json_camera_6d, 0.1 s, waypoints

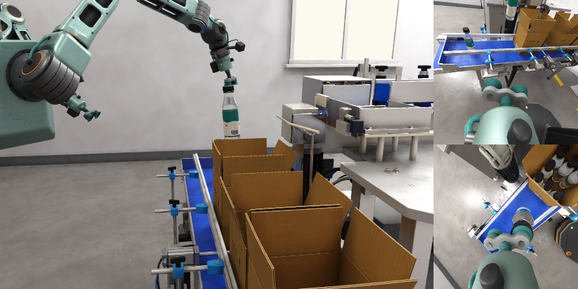R 54 -202 1304, 34 88 33, -40 45 -80, 0. L -453 -102 1405, 81 58 -3, -25 31 -92, 40. Camera 578, 0 -97 -25
{"right": {"position": [0.054, -0.202, 1.304], "rotation": [0.853, -0.142, -0.503, -0.395, 0.454, -0.798], "gripper": 0.000}, "left": {"position": [-0.453, -0.102, 1.405], "rotation": [0.522, -0.755, -0.398, -0.253, 0.309, -0.917], "gripper": 0.040}}

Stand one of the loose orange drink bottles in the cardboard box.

{"right": {"position": [0.053, -0.218, 1.284], "rotation": [0.847, -0.146, -0.512, -0.395, 0.471, -0.788], "gripper": 0.000}, "left": {"position": [-0.453, -0.103, 1.404], "rotation": [0.521, -0.755, -0.398, -0.252, 0.310, -0.917], "gripper": 0.040}}
